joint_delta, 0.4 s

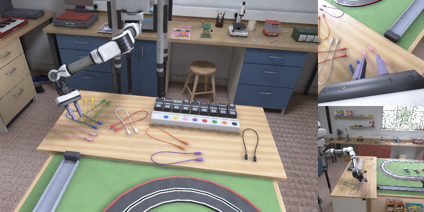R joints -12 99 115 87 112 91 -130, 828 -143 108, 39 52 -76, 80 -60 0, 29. Torso joints 676. Base. Camera 1734 402 890, -80 -12 -58, -16 99 2

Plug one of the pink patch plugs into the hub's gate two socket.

R630389530149455578454500 B500500500
